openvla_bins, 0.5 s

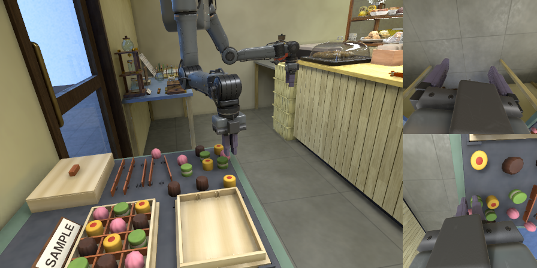R 94 54 781, 8 92 39, -96 18 -22, 14. L 545 -315 1483, 8 92 39, -14 40 -91, 94. Base. Camera 1369, -8 -92 -39

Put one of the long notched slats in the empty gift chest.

32 139 124 130 157 139 37 128 128 128 128 128 128 255 128 128 128
